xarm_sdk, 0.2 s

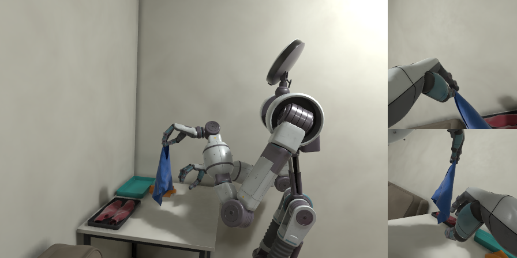R 521 -53 170, 45 54 -71, 69 30 66, 49, tips 21 23 153, 30 93 155, 6 93 154. L 622 90 425, 66 23 -71, -67 -22 -70, 0, tips 20 -54 152, 35 -62 155, 5 -59 154. Base. Camera 266 1400 704, 16 -98 -14, -98 -17 6
right.set_servo_cartesian([520.6, -53.0, 169.7, 137.2, -13.6, 126.1])
right.set_gripper_position(351)
right.move_thumb(21.0, 23.2, 153.1)
right.move_index(30.0, 93.0, 154.8)
right.move_middle(5.9, 92.6, 154.4)
left.set_servo_cartesian([621.7, 90.4, 424.9, -135.3, 0.5, -71.1])
left.set_gripper_position(0)
left.move_thumb(19.9, -53.9, 152.1)
left.move_index(34.7, -61.6, 154.7)
left.move_middle(5.3, -59.0, 153.9)
base.move(0.0, 0.0, 0.0)

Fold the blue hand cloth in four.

right.set_servo_cartesian([506.7, -47.6, 170.9, 135.6, -14.9, 126.5])
right.set_gripper_position(353)
right.move_thumb(21.1, 22.9, 153.1)
right.move_index(29.9, 92.6, 154.7)
right.move_middle(5.9, 92.7, 154.3)
left.set_servo_cartesian([623.9, 89.1, 428.6, -135.0, 0.4, -69.2])
left.move_thumb(24.0, -73.8, 143.3)
left.move_index(29.0, -45.0, 147.6)
left.move_middle(6.1, -53.0, 149.9)
base.move(0.0, -0.1, 0.0)
